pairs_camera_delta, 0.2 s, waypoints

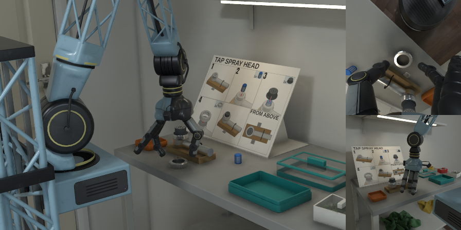R 14 108 1773, 8 96 27, -96 0 28, 74, tips 0 -48 176, 30 119 162, 0 50 178, -30 123 159. Camera 628, -5 -96 -27

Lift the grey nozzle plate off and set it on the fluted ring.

position x=-4 y=-32 z=+6 rotation rx=-0.2 ry=-12.6 rz=-8.9 grip=-7 thumb thumb_x=+0 thumb_y=+5 thumb_z=+0 index index_x=+0 index_y=+6 index_z=-5 middle middle_x=+0 middle_y=-4 middle_z=+0 ring ring_x=+0 ring_y=+2 ring_z=-1
